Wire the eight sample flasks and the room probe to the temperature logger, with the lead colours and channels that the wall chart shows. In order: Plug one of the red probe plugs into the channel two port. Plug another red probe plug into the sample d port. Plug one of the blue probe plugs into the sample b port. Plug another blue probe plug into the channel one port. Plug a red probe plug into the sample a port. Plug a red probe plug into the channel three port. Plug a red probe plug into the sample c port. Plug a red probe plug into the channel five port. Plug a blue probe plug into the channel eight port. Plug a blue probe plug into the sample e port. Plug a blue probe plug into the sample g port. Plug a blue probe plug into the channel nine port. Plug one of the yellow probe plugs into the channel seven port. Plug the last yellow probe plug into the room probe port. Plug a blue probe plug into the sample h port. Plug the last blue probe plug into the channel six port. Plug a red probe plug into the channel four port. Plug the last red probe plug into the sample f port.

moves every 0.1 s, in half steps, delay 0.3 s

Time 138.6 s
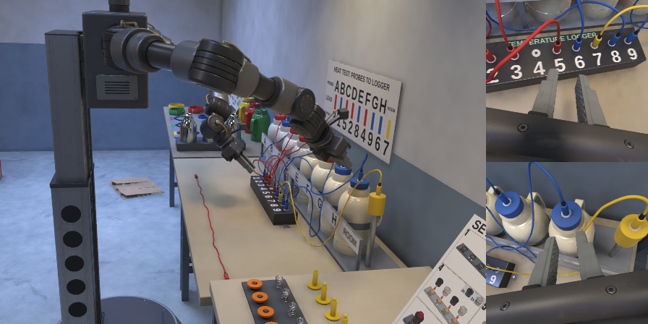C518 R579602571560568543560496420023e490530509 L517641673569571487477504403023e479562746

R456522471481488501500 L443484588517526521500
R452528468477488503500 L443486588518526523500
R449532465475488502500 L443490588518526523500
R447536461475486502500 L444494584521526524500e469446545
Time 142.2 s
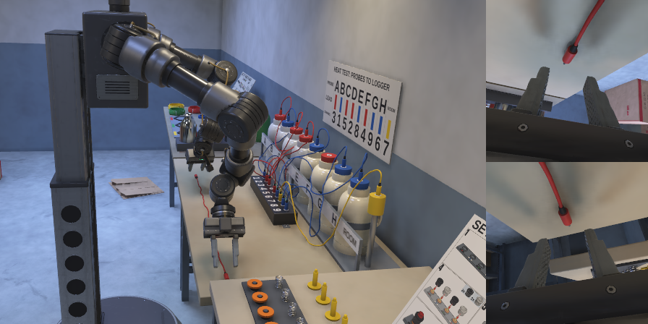C518 R500666535510576435599500516043e507565546 L461666732479576562405500468043e486565723

R501522502500502500488 L500524500500498500493
R500524500 L499524498
R500520500 L500520500
R500514500 L500514500
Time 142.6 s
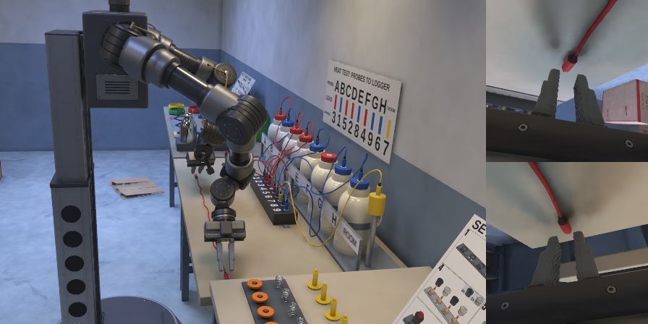C518 R501670535510575435599500515015e506568547 L461670732478576562406500466016e485568722

R500508500 L500508500
hold
R500500500
R500500500500500500485 L500500500500500500485
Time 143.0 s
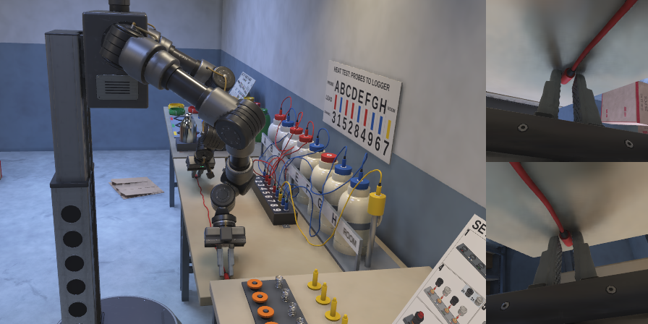C518 R501673535509576435599500515015e505570548 L461673732478576562406500466016e484570721

hold
hold
hold
hold
hold
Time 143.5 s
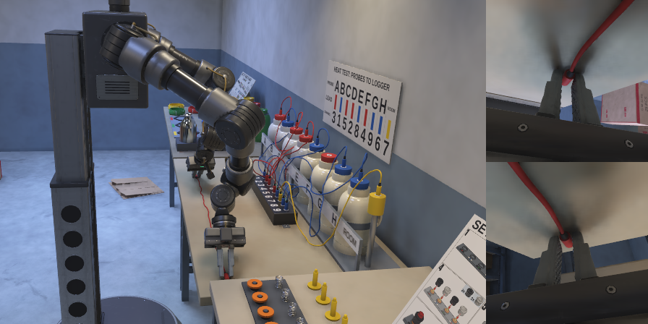C518 R501673535509576435599500515012e505570548 L462673732478576562406500466011e484570721

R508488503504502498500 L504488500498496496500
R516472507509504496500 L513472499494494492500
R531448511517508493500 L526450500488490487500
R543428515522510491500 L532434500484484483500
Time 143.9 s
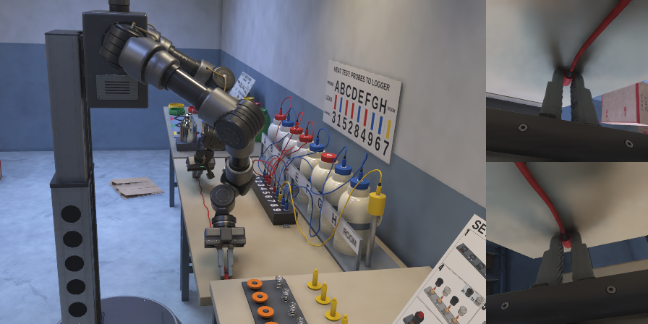C518 R501672535509576436599500514011e506569547 L462672732478576561406501466011e484570722

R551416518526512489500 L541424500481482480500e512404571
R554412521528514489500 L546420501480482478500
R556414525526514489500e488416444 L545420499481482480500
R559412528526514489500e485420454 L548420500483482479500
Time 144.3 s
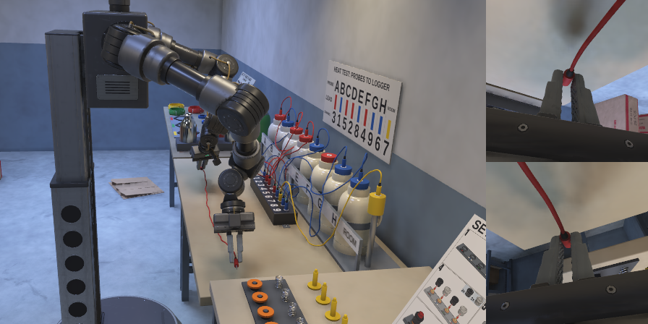C518 R510658538511584447599492507011e506554535 L469659732483585550411508456013e487554734

R558414530526514489500e479432454 L549424499483482479500
R559416532526514489500e479440463 L551428498483484479500
R559418534526514489500 L551430498483484479500
R561420538525514488500 L553430498483484481500
